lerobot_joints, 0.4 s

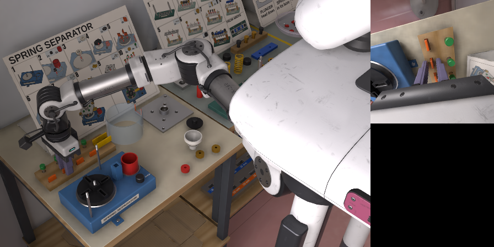R joints 22 93 -104 84 -85 76 -30, 788 185 33, 0 1 -100, 100 1 0, 21. Torso joints 644. Base. Camera -70 582 989, 53 -53 -67, -70 -71 0
{"j1.pos": 22.3, "j2.pos": 93.4, "j3.pos": -104.0, "j4.pos": 84.0, "j5.pos": -84.7, "j6.pos": 76.3, "j7.pos": -29.9, "grip.pos": 19, "t1.pos": 644.1, "forward.pos": 0.0, "left.pos": 0.0, "turn_left.pos": 0.0}

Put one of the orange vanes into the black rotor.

{"j1.pos": 22.3, "j2.pos": 93.4, "j3.pos": -104.0, "j4.pos": 84.0, "j5.pos": -84.7, "j6.pos": 76.3, "j7.pos": -29.9, "grip.pos": 14, "t1.pos": 644.1, "forward.pos": -0.2, "left.pos": -0.1, "turn_left.pos": 0.0}
